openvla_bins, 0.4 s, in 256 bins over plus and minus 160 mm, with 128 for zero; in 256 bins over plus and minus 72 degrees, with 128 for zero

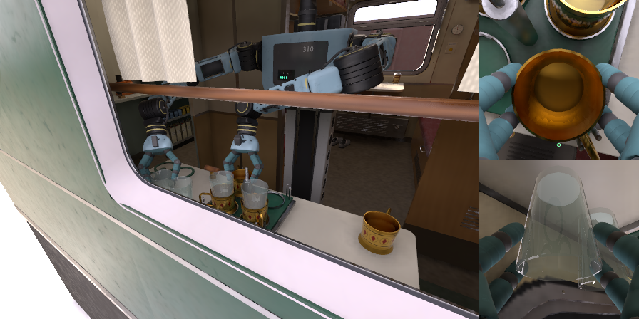R -237 58 680, 16 98 -10, 98 -14 17, 55, tips 19 -36 131, 19 36 131, -19 36 131, -19 -37 131. L 8 58 699, -10 99 3, -94 -10 31, 55, tips 19 36 130, 19 -36 131, -19 -36 131, -19 35 131. Base. Camera 1154, -5 -90 -44

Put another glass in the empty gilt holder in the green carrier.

128 123 126 128 128 128 83 128 143 125 128 106 123 128 107 123 128 150 123 128 122 125 128 127 127 163 128 140 129 128 114 129 128 114 129 128 142 129 128 128 128
